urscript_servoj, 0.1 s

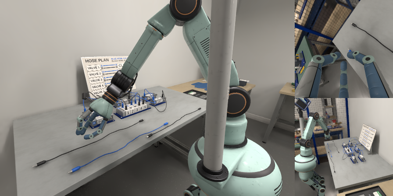R joints -43 21 120 91 26 40, 292 461 994, 2 71 -70, 14 -70 -70, 20, tips 0 -18 147, 16 9 147, -16 9 146. Torso joints 279. Base. Camera -211 590 1321, 70 -62 -36, -66 -75 3
servoj([-0.7505, 0.3681, 2.1028, 1.5959, 0.4592, 0.6967])
rq_move(218)
set_thumb([0.000, -0.018, 0.147])
set_index([0.016, 0.009, 0.147])
set_middle([-0.016, 0.009, 0.146])
set_torso([0.279])
set_base([0.000, 0.000, 0.0000])

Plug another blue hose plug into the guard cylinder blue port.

servoj([-0.7502, 0.4957, 2.1001, 1.8338, 0.4970, 0.5237])
rq_move(219)
set_index([0.016, 0.010, 0.147])
set_base([0.000, 0.000, -0.0001])
